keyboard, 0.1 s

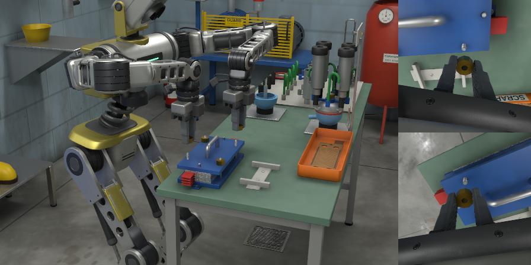R -34 595 1487, 0 100 0, 51 0 86, 24. L 122 594 1592, 0 100 0, 62 0 78, 24. Base. Camera 708, 0 36 93, 100 0 0

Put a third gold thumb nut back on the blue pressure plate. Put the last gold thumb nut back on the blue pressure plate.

R> a1 w1 q1 x24 L> a2 q4 x24
